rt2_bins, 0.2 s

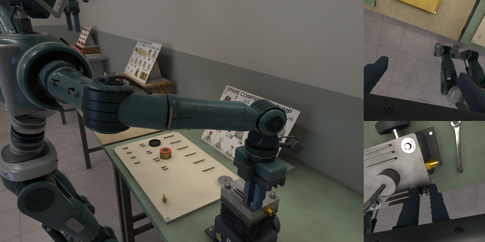R 321 -683 198, -1 0 -100, -16 -99 0, 17. L 283 396 512, 0 0 -100, 0 -100 0, 110. Base. Camera -95 -960 605, 55 73 -40, 80 -60 0

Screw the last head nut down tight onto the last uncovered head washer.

0 128 128 133 128 128 171 216 128 128 128 128 128 128 0 128 128 128
